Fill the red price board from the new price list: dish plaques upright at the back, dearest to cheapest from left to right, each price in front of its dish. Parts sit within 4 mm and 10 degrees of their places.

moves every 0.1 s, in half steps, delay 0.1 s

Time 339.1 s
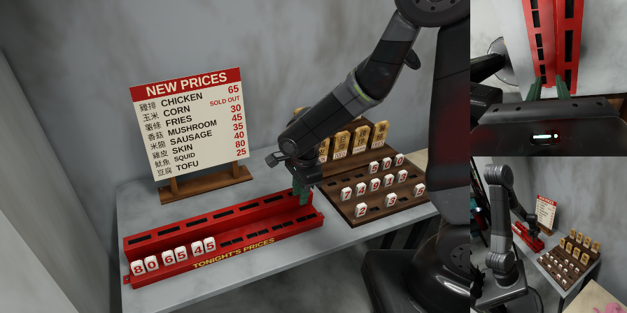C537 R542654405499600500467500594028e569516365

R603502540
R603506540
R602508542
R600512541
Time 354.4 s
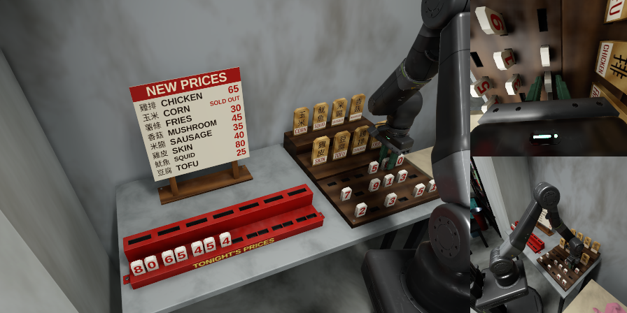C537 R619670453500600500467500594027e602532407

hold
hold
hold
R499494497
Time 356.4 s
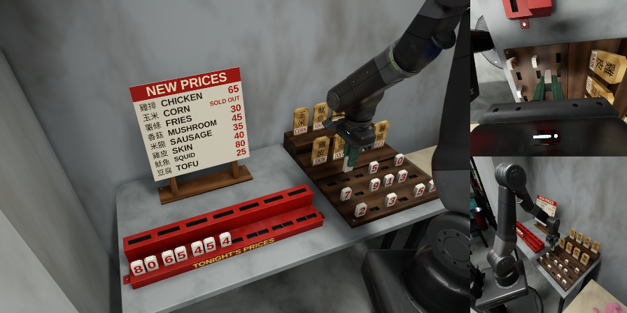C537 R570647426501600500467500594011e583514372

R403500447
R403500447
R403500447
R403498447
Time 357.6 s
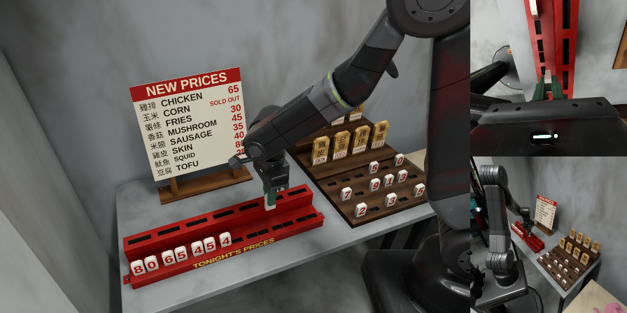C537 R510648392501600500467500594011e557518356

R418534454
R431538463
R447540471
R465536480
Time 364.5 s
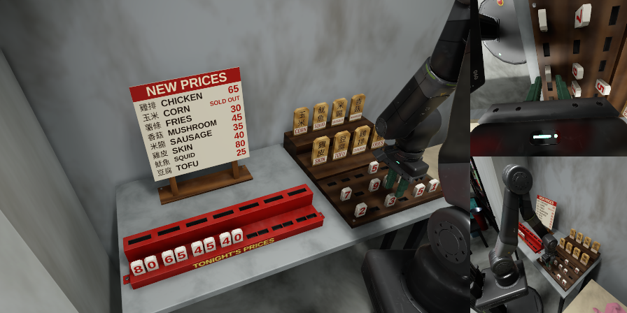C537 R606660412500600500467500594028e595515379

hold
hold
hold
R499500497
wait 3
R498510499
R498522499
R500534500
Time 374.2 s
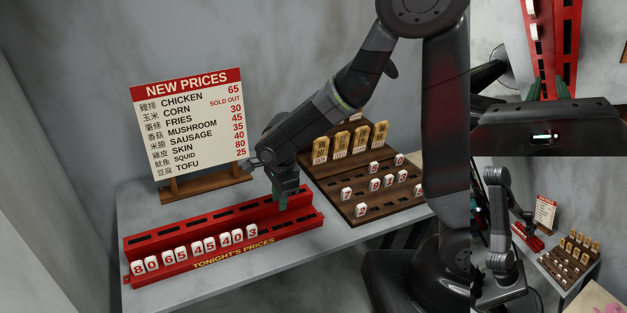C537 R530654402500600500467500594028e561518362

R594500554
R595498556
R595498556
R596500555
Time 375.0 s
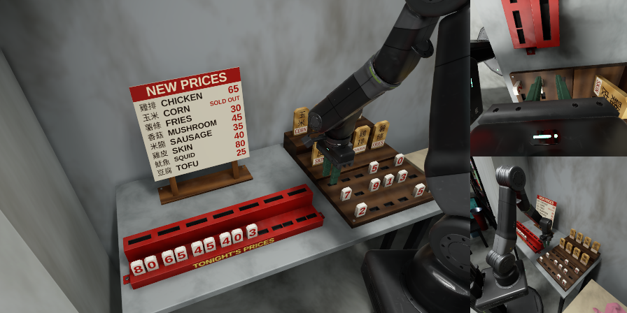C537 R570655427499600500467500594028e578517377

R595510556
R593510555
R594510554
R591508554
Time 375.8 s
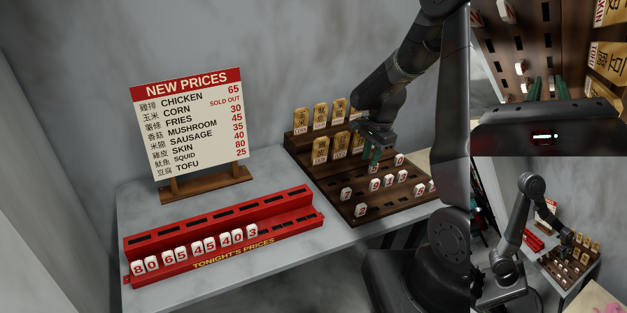C537 R604659448499600500467500594028e594524395

R526506515
R515504507
hold
hold
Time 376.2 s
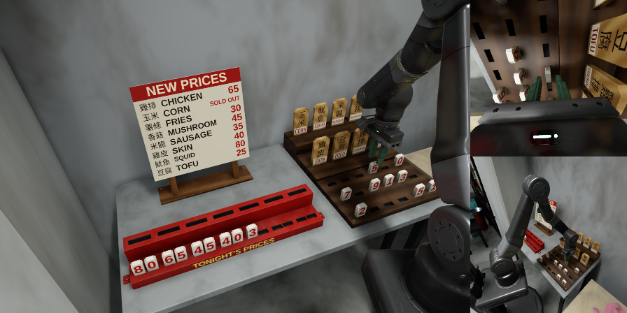C537 R607660449500600500467500594028e596525398

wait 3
R499500497
R498500496
hold
hold
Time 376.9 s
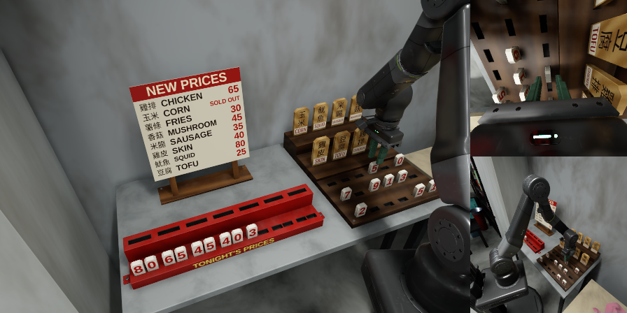C537 R607660449500600500467500594028e596525398

hold
R501510498
R501522498
R501532498
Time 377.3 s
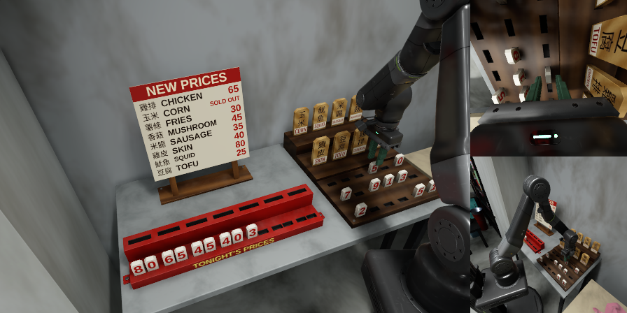C537 R607663449500600500467500594028e596526399

R501536498
R501532498
R499520497
R499508497500500500500
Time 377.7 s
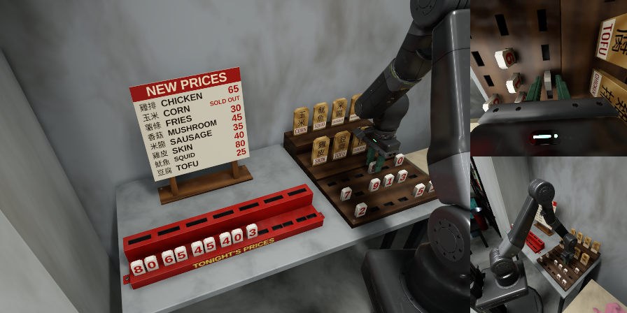C537 R607669449500600500467500594028e595530404

hold
hold
R501498498500500500472
hold
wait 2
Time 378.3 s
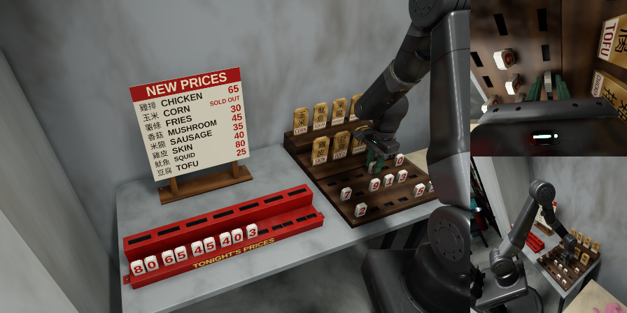C537 R607669449500600500467500594014e595530405

hold
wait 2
R499490497
R499478497
R497452498
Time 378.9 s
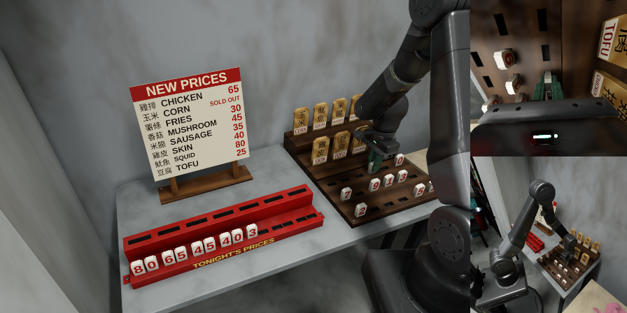C537 R607668449500600500467500594011e595529403

R493428496
R483414489
R471418482
R453442470
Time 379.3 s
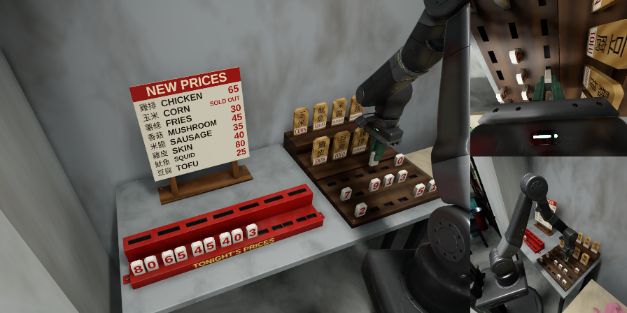C537 R603651447500600500467500594011e595520389

R438466460
R423486450
R413494444
R407498442
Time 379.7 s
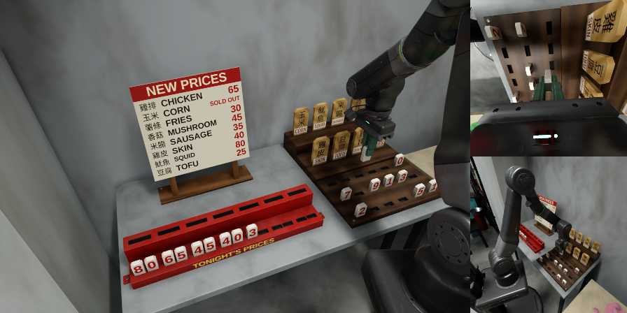C537 R587647437500600500467500594011e589516379

R405498441
R405500441
R405500441
R405500441
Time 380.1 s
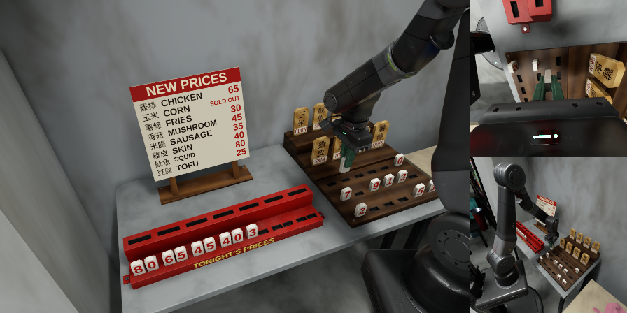C537 R567647424501600500467500594011e581514371

R406500439
R405500441
R405500441
R405500441
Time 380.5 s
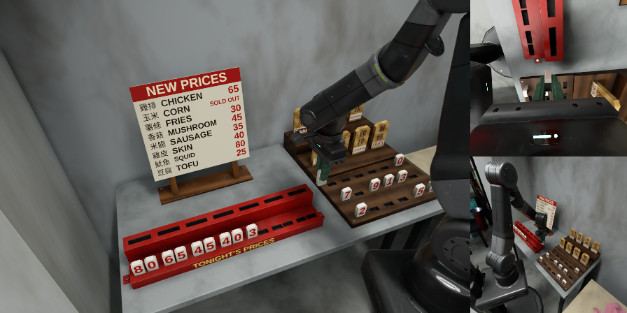C537 R549647413501600500467500594011e574514364

R405500441
R404504443
R405510444
R410522447
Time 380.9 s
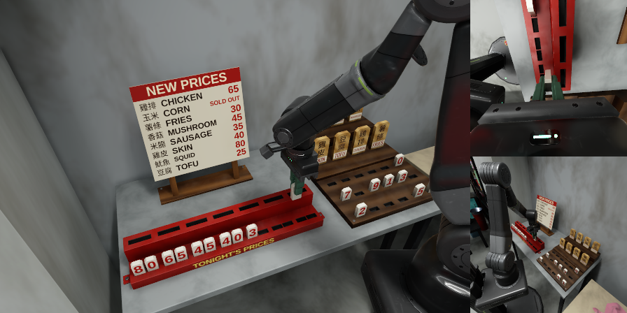C537 R527648399501600500467500594011e565515358

R422534452
R437542462
R452546471
R469542482
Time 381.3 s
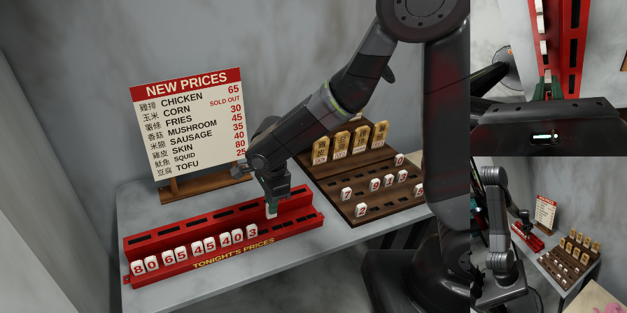C537 R512656390500600500467500594011e552521357

R485532490
R496518495
R501508498
hold
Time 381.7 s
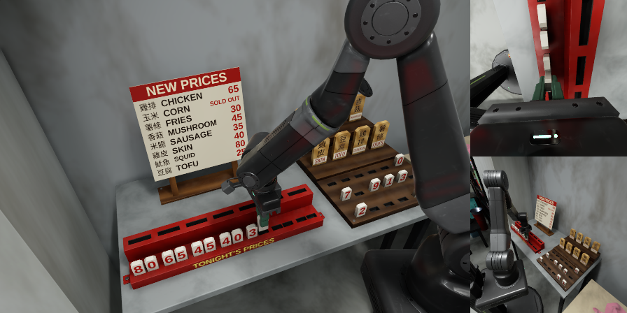C537 R510661388500600500467500594011e548524358

R502500501
hold
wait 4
R504498500
hold
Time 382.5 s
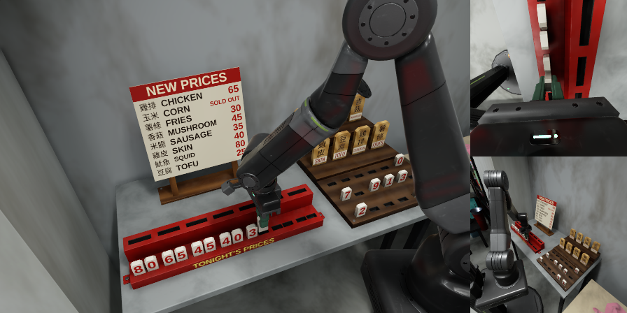C537 R510661389500600500467500594011e548524358

hold
hold
R502502501
R502506501
R500510500
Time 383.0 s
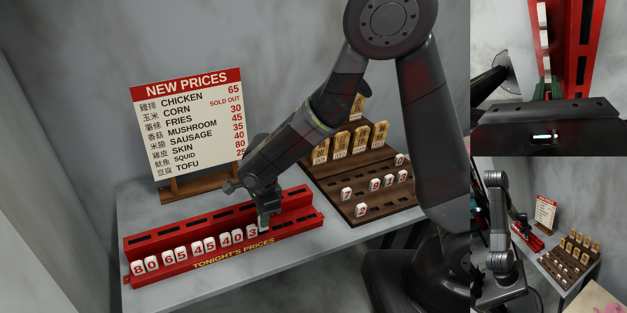C537 R510662389500600500467500594011e547524358

R501510498
R503510499
R503510499
R502512501
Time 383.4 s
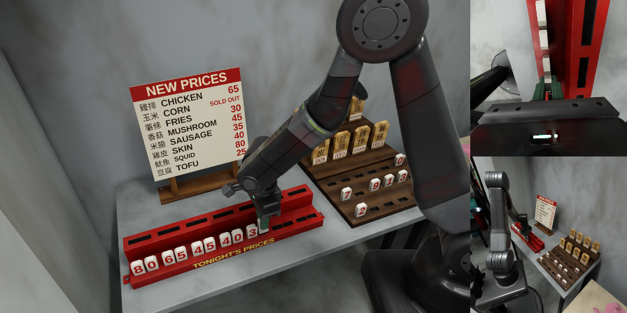C537 R510664389500600500467500594011e545525359

R500512500
R501510498
R503510499
R503508499500500500517
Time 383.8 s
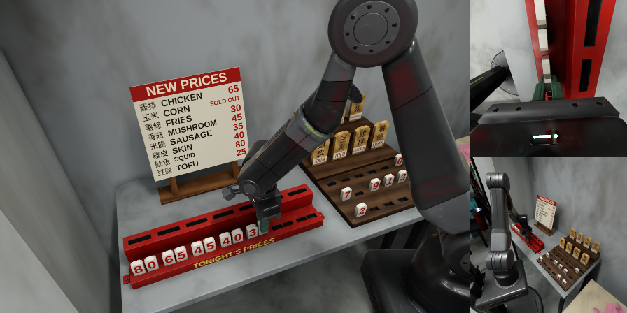C537 R510667389500600500467500594011e543527359

hold
hold
hold
hold
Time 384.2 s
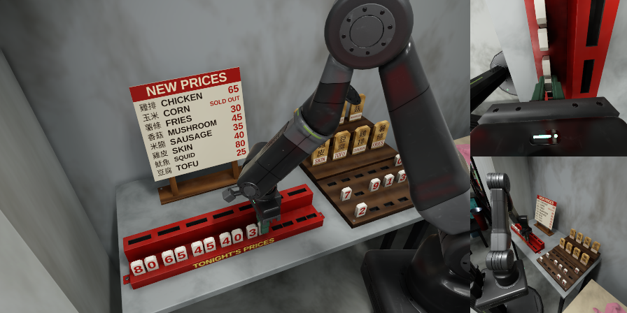C537 R510668389500600500467500594028e543527360

hold
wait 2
R502490501
R502478501
R506456502
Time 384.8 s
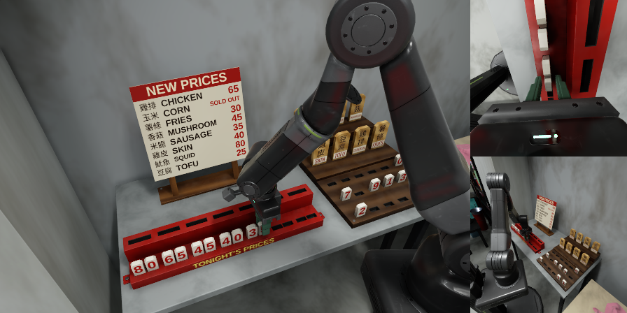C537 R510666389500600500467500594028e544526359

R512438503
R523442508
R536460514
R554480523
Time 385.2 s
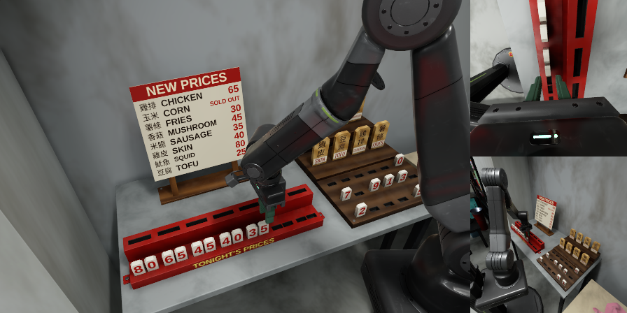C537 R516654391500600500467500594028e555520357

R573494531
R589500536
R597500539
R601498539
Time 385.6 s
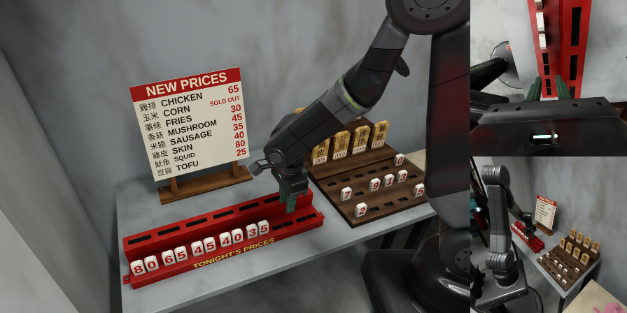C537 R532654398500600500467500594028e564517361

R603498540
R604500541
R604500541
R603500543
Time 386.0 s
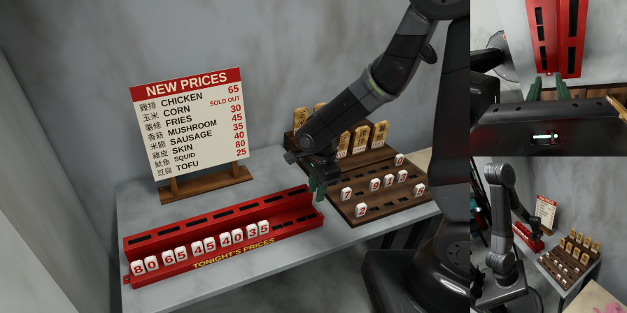C537 R557654408499600499467500594028e573515366

R604500541
R604502541
R603504543
R603506543
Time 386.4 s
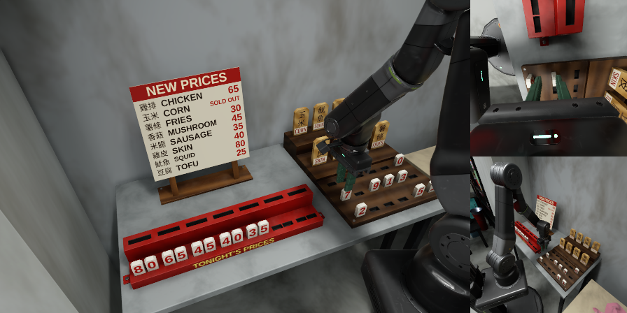C537 R578654417499600499467500594028e582514372

R603508543
R603508543
R603508543
R602510542
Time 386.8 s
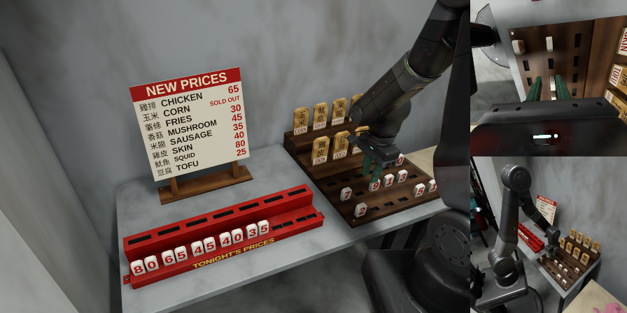C537 R600656427499600500467500594028e592516381

R600510541
R594510539
R584508535
R566508526
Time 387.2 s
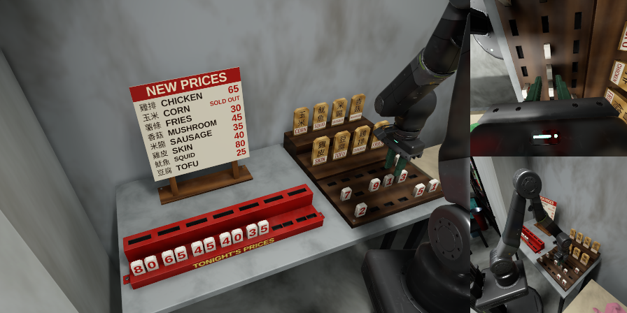C537 R617658434499600500467500594028e602520389

R550508518
R530506512
R516504505
R506502502
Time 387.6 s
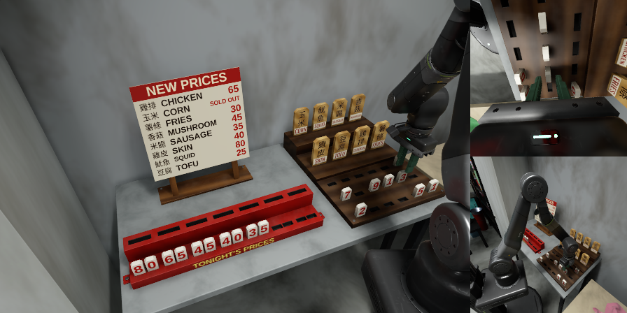C537 R625660437500600500467500594028e606522393

hold
hold
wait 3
R498500496
hold
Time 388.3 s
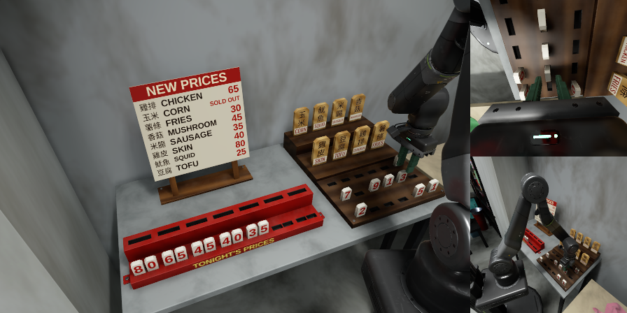C537 R625660437500600500467500594028e606522393

hold
R498498499
hold
R499500497
R499510497
R501522498
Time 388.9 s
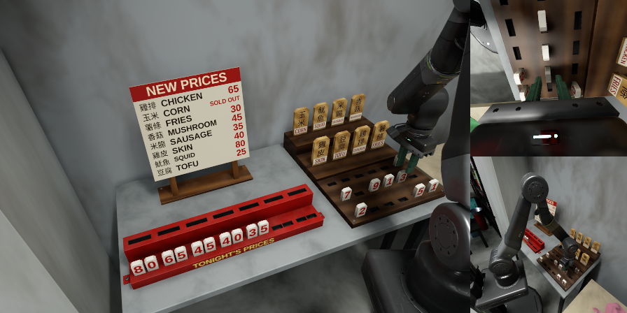C537 R625662437500600500467500594028e606522394

R500532500
R499538497
R499532497
R499520497
